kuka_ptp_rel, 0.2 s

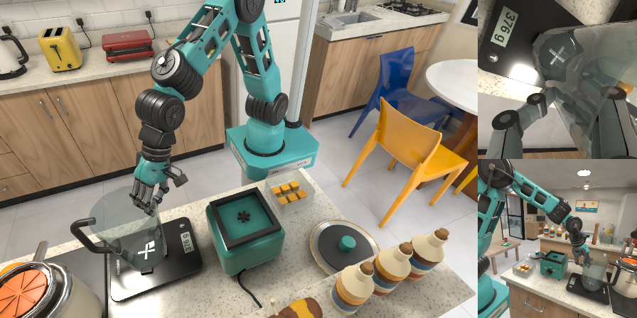R joints 59 19 108 -2 28 -2, 297 -438 1068, 24 -34 -91, 51 -75 41, 0, tips 0 -9 122, 19 11 123, 0 6 123, -19 9 124. Camera 708 -379 1546, -68 27 -68, 38 93 -1

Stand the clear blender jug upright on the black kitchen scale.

GRIP(0.0)
SET_index({index_x 0.0, index_y 1.2, index_z 0.3})
SET_middle({middle_x 0.0, middle_y 1.1, middle_z 0.4})
SET_ring({ring_x 0.0, ring_y 1.1, ring_z 0.4})
